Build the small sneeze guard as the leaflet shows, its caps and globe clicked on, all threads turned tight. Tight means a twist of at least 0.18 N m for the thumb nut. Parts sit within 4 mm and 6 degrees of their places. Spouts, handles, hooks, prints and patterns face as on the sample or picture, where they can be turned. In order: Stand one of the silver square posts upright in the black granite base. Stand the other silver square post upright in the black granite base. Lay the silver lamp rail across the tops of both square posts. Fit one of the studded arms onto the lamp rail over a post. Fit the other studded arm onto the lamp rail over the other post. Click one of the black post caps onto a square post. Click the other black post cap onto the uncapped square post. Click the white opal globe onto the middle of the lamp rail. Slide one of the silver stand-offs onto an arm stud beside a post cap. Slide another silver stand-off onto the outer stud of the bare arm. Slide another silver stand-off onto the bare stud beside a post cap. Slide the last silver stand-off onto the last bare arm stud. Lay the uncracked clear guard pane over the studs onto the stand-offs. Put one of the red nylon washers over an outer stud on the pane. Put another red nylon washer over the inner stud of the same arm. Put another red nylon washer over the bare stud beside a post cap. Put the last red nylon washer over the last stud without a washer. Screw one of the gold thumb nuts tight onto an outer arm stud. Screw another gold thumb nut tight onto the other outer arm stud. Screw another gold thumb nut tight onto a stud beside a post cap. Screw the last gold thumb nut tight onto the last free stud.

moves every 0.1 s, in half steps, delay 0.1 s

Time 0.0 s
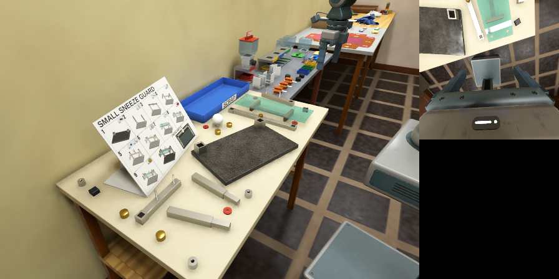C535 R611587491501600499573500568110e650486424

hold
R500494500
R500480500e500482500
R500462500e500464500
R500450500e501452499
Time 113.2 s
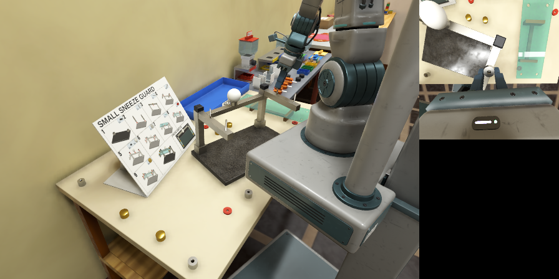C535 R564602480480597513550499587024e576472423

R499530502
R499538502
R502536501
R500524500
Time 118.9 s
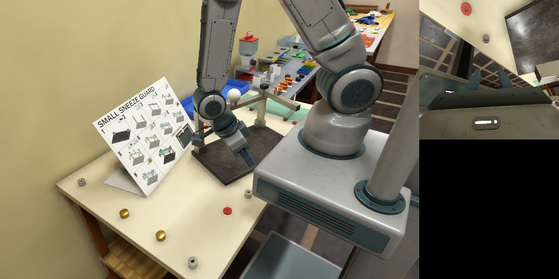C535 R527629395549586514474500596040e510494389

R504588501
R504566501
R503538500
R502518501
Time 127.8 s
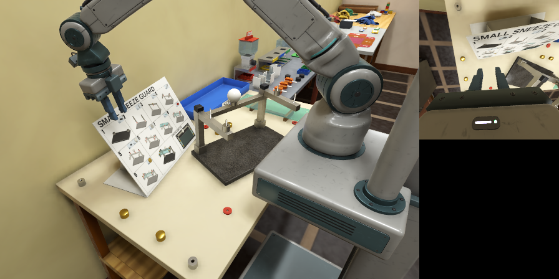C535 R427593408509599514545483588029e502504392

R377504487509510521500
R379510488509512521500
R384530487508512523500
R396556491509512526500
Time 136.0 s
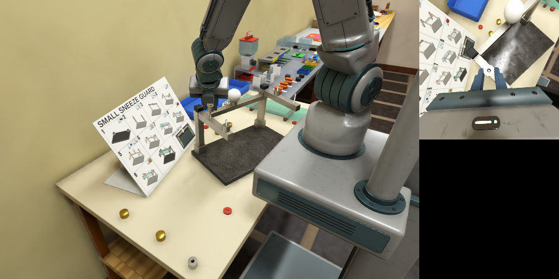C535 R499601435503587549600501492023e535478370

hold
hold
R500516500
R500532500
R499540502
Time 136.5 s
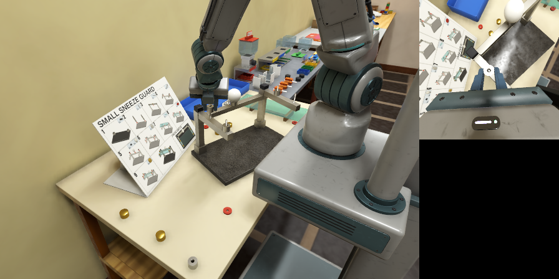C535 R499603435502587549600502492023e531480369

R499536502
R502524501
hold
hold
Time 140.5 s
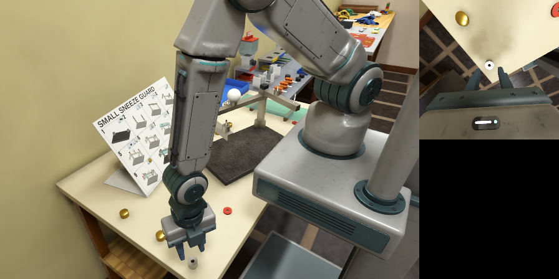C535 R486648338500600500590500543040e510505351

R502516501
R502534501
R500544500
R500544500
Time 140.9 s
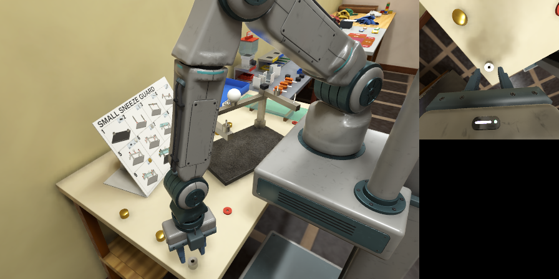C535 R486654338500600500590500543040e507510349

R500540500
R500534500
R500520500
hold
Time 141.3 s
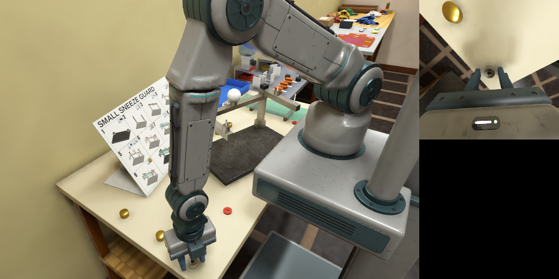C535 R486661338500600500590500543040e504516347

hold
R502498501500500500460
hold
hold
R500500500
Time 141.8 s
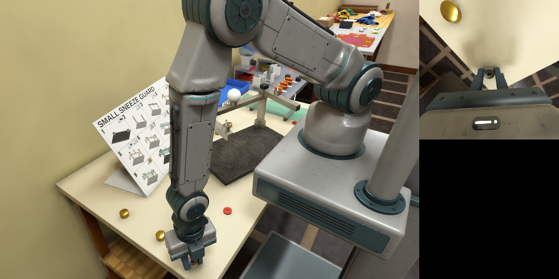C535 R486661338500600500590500543023e504516347

hold
hold
R501472506
R503444517
R510424541500504500500
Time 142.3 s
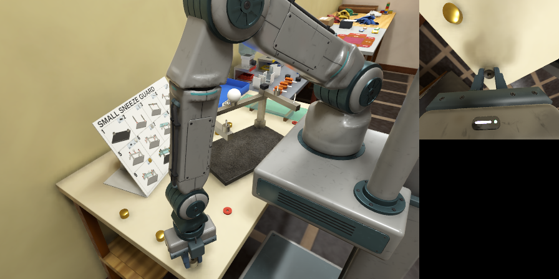C535 R486657339500600500590500543023e505514348

R515420566500508500500
R517420580500510500500
R519422584500510500500e537428580
R519424584501510498500e544432580
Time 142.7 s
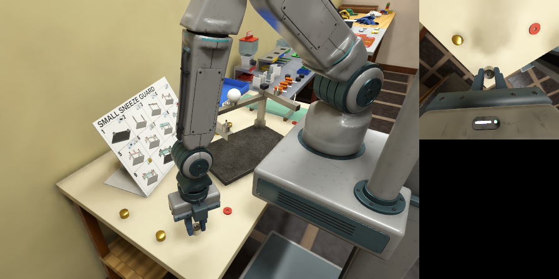C535 R490639354499600500593501537023e513496363

R516424585501510498500e551436577
R516428589502510501500e556440573
R516432592502508501500e558446570
R514438595502508501500
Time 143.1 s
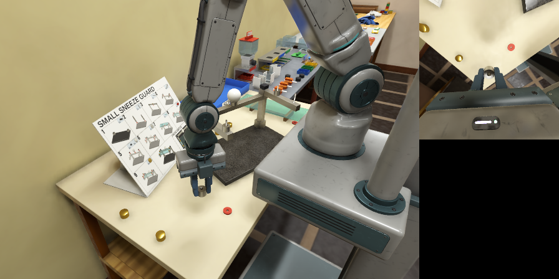C535 R493626370499600501595501532023e522486376

R513440597501508498500
R513444600501508498500
R512446601500506500500
R512448601502506501500
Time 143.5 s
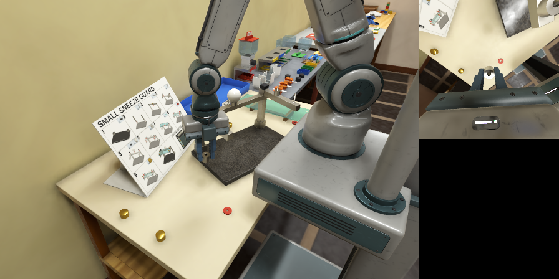C535 R496612392499600501597501526023e537475392

R512446601503506500500
R513446600503506500500
R515448601500506500500
R524454602500508500500
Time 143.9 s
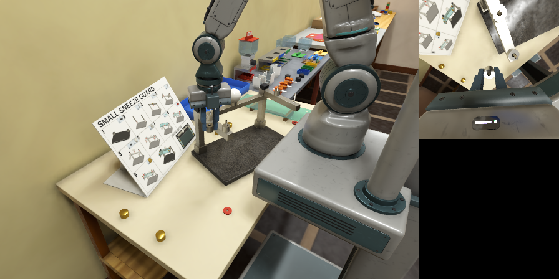C535 R498603410499600501597501523023e547472396

R534460602
R547468597503506500500
R558476595503506500500
R570488588502506501500
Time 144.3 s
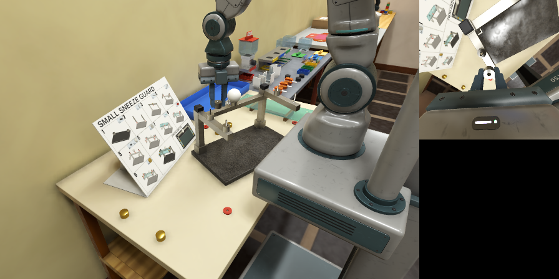C535 R508595433499600502598501517023e557469400

R578496584500506500500
R583500580500506500500
R583500580501506498500
R584500579
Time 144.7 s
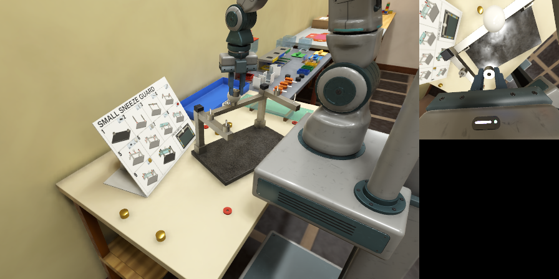C535 R522594448498600501599501514023e561469402

R586498575501504498500
R592500567500506500500
R597500556502508501500
R604500544503508500500
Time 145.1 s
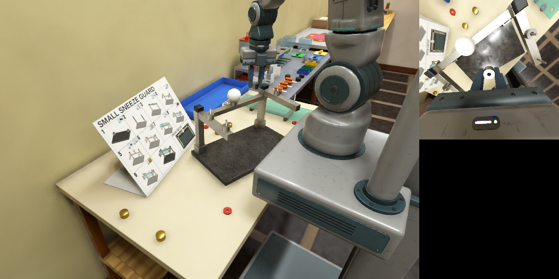C535 R543594463498600502600502510023e565469408

R609498530501508498500
R613498516501508498500
R610500507500508500500
R592500501500508500500
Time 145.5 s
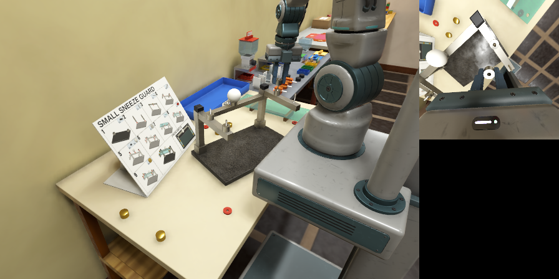C535 R566594467498600502600502504023e571469408

R568500501
R540500502501504498500
R520500499
hold
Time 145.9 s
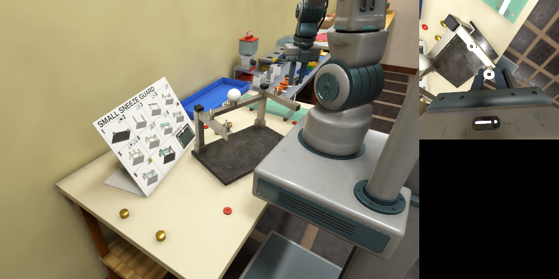C535 R575594467498600503600502501023e573469408

hold
hold
R500516486
R502532472
R501536474
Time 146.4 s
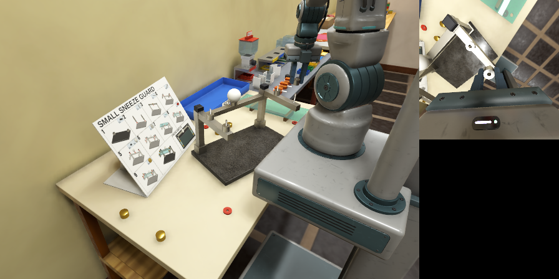C535 R576595467498600503600501501023e573469408

R502530487
R501526496
R500520500
R499510502
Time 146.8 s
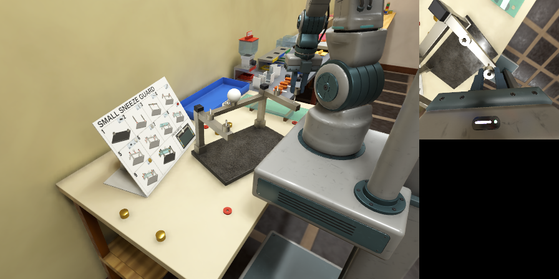C535 R576602463498600503600502501023e572470412

hold
hold
R500516500
R500532500
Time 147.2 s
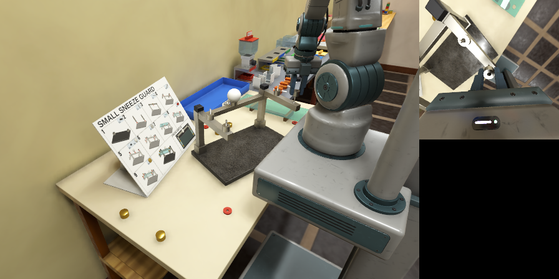C535 R576604463498600503600502501023e571471415

R499540502
R499536502
R500522500
R500508500
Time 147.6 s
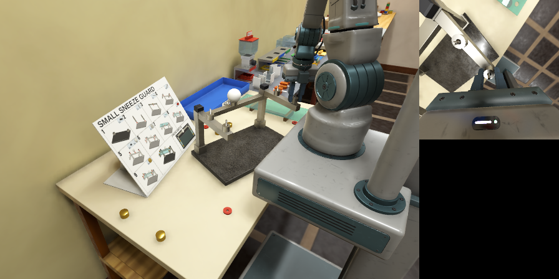C535 R576611463498600503600502501023e570473423

hold
hold
R500502500500500500517
hold
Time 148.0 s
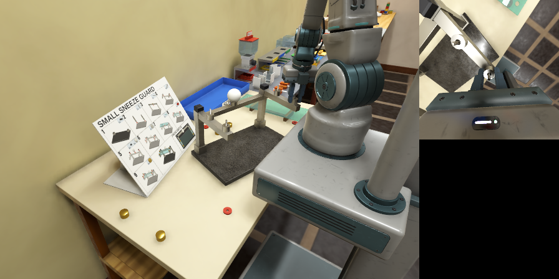C535 R576611463498600503600502501023e570473423

hold
hold
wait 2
R500472500
R502448501500500503530
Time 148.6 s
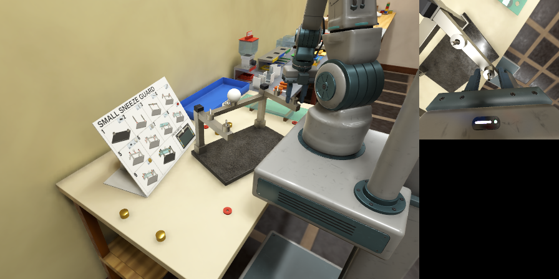C535 R576611463498600503600502501040e570473423

R511450512505504511500
R523474526509510521500
R535502544514514532500
R540522550515516538500
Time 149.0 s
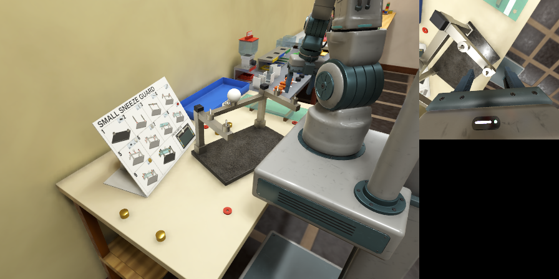C535 R580604468485598509599515495070e577471417

R545534554518518540500
R547536558522520542500
R549534559521520544500
R549532559519518545500
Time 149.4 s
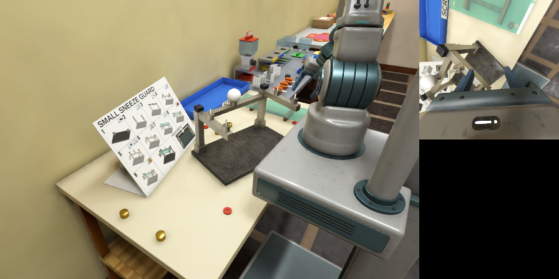C535 R588610478463590524590541487070e590476428

R549534559518518547500
R550534557518516547500
R550532554516514548500e612592546
R550530554513514548500
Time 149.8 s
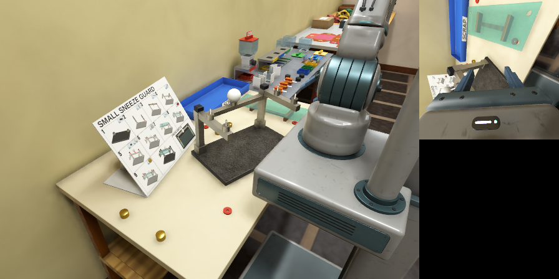C535 R599618491437566541567573484070e617495444

R550530554512514550500
R550530554512512550500
R549530552512510550500
R550528550511510547500
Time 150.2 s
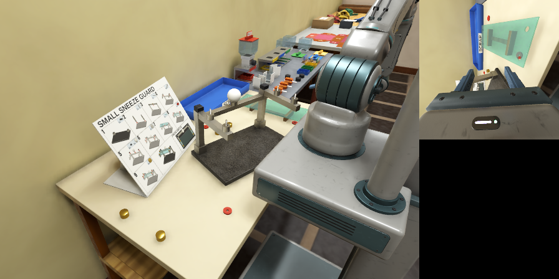C535 R608623501424541550540591486070e632512448

R541522539508508537500
R528514527506506526500
R514506515504504515500
R507504507
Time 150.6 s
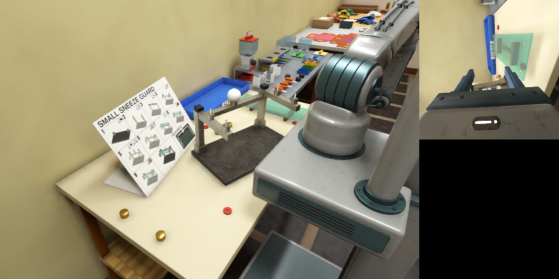C535 R616627509419519556516598490070e644532450

R502502504500502503500
hold
R498500499500500500500
hold
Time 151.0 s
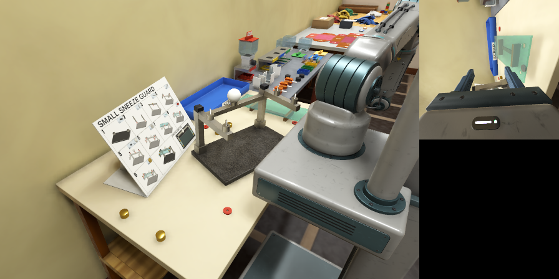C535 R616627509419517557514599490070e645535450

R500502500500500500520
R500520500502500501500
R500546500502500504500
R498572499504500505500
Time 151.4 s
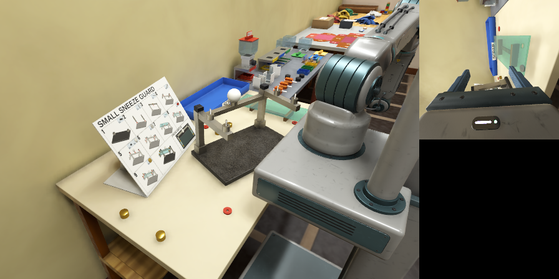C535 R616632509419516557513599491090e646539450

R496586499505500506500
R484570509505500506500
R472542519
R459516527
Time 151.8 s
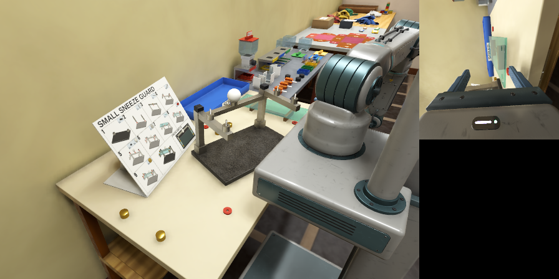C535 R613645511418511557509599494090e647555453

R455506529500500500500
R458502529
R462500527
R475500519
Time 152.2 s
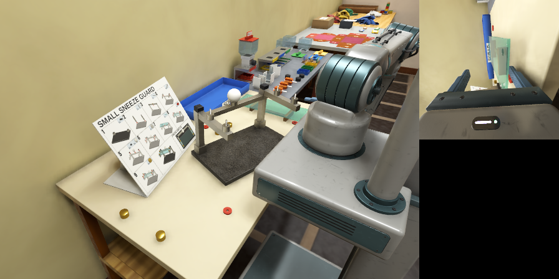C535 R605646516418510557509599494090e644556455

R488500506500500500480
hold
R501500498498500499460
R502498501500500497471
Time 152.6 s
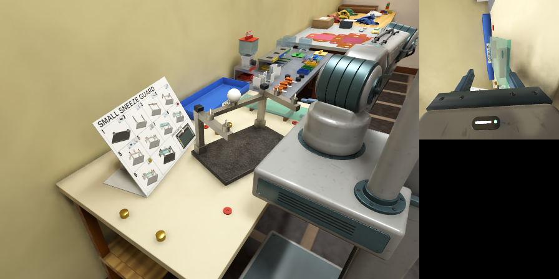C535 R603646518418511557509599494048e643556457

R500498500498500496461
hold
R501500498497500498500
hold
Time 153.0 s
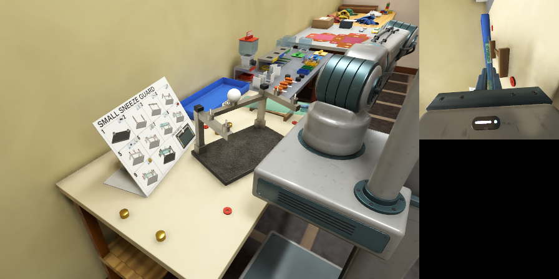C535 R603646518419513557511599492008e643555457

R501498498500500497492
hold
R500500500500500500500
hold
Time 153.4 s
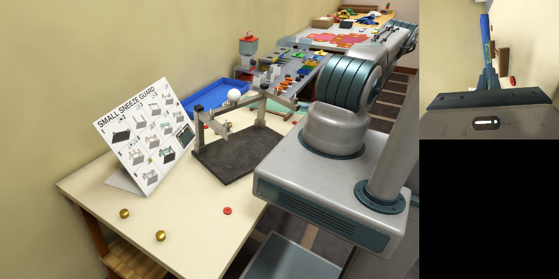C535 R603646518419514557511599492006e643554457

hold
hold
hold
R501482498504500505500
R501462498509498511500
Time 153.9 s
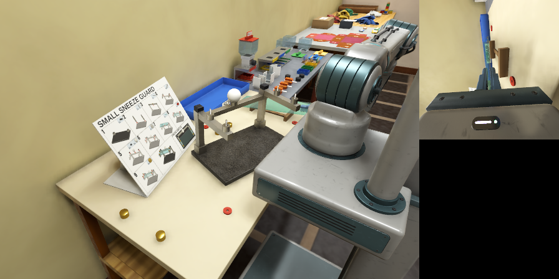C535 R603646518419514557511599492006e643554457

R501440498513494516500
R500428497513490516500
R498412496508480513500
R494400491504470508500
